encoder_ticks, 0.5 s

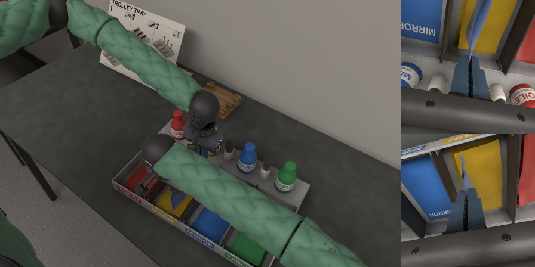R joints 67 47 -93 135 54 -87 84, 526 -112 137, 18 1 -98, -9 100 0, 3. L joints 87 18 -108 103 83 -73 92, 665 -102 135, -1 1 -100, -9 100 1, 3. Torso joints 794. Base. Camera 187 -472 922, 52 41 -75, 62 -79 0
2807,2579,994,3580,2663,1062,3007,3,3038,2247,821,3220,2990,1222,3098,3,794,0,0,2048

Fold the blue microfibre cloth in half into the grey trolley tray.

2801,2622,978,3577,2647,1096,2976,4,3026,2209,816,3183,2986,1231,3102,4,794,0,0,2048
